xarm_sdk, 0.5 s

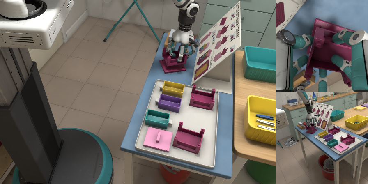R 635 305 72, -2 -1 -100, -94 34 1, 55, tips 0 -37 145, 41 -11 146, 16 23 142, -23 35 146, -35 -10 145. Base. Camera 464 -726 830, -2 70 -71, 100 6 3
arm.set_servo_cartesian([635.0, 305.0, 72.0, 179.4, -1.1, -109.8])
arm.set_gripper_position(298)
arm.move_thumb(0.0, -37.1, 145.3)
arm.move_index(40.5, -11.0, 146.1)
arm.move_middle(16.0, 22.8, 142.3)
arm.move_ring(-23.1, 35.3, 146.1)
arm.move_little(-35.4, -10.3, 145.0)
base.move(0.0, 0.0, 0.0)

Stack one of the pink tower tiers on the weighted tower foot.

arm.set_servo_cartesian([634.1, 305.0, 64.3, 179.4, -0.8, -109.9])
arm.set_gripper_position(219)
arm.move_thumb(1.0, -33.1, 144.3)
arm.move_index(23.5, -6.0, 140.1)
arm.move_middle(15.9, 22.7, 142.2)
arm.move_ring(-14.5, 19.8, 141.0)
arm.move_little(-29.3, -4.7, 142.2)
base.move(0.0, -0.1, 0.0)
